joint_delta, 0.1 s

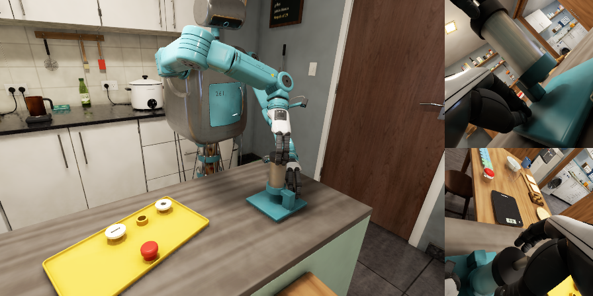R joints 106 22 -116 94 68 -90 128, 539 -172 173, 1 0 -100, 59 -80 1, 68, tips 15 5 124, 24 88 125, 7 89 125. L joints 41 1 -59 57 7 -4 25, 570 -118 26, 44 -44 -78, -55 55 -62, 0, tips 13 -48 122, 22 -51 126, 4 -51 127. Torso joints 348. Base. Camera 868 -727 437, -67 64 -36, 69 73 1

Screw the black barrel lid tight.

R531582471600410647316499t500500500i500499500m500499500 L501499498492502500501500t503501501i499507497m501505498 T499 B500500500
